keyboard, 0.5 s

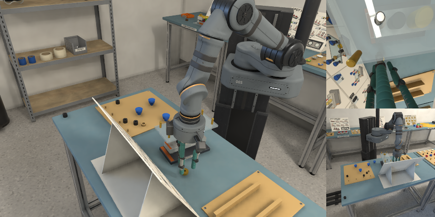R 90 641 643, 0 100 0, 47 0 88, 42. Base. Camera 678, 1 54 84, 100 -2 0

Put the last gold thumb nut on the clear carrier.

> f23 w1
